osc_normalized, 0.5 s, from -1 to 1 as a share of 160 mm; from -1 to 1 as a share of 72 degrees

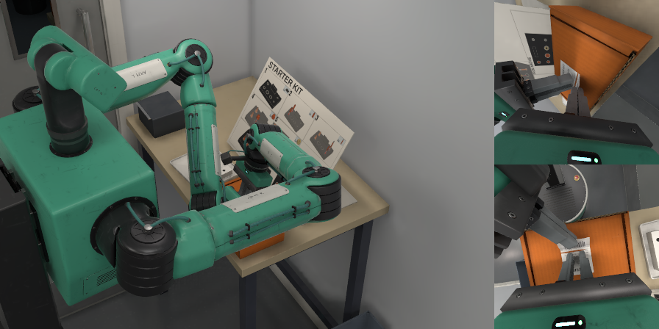R 509 101 79, -31 3 -95, 6 100 1, 12. L 471 97 86, 59 44 -68, -77 5 -64, 0. Base. Camera -272 -1095 1436, 42 63 -65, 83 -56 0

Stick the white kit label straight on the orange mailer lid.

[0.003, -0.001, -0.002, 0.000, 0.000, 0.000, 0.79, -0.013, -0.001, 0.037, -0.003, 0.027, 0.001, 0.74, 0.000, 0.000, 0.000]
